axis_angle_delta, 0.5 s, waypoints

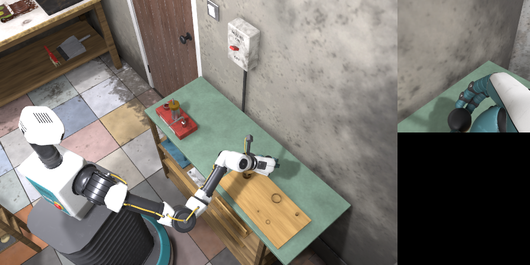R 543 -643 196, 63 10 -77, 15 -99 -1, 28, tips 15 24 124, 24 67 125, 5 68 125, -10 43 56, -22 42 51. Base. Camera -243 -842 1496, 48 34 -81, 50 -86 -7

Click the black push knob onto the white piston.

position: 5.9 18.4 1.3; rotation: 0.02 -0.01 1.00 29.8; gripper: 1.3; thumb: 0.3 2.8 -0.9; index: -0.2 -1.4 -0.4; middle: 0.0 -1.3 -0.5; ring: 0.0 0.0 0.0; little: 0.0 0.0 0.0
base: 0.0 0.0 0.0
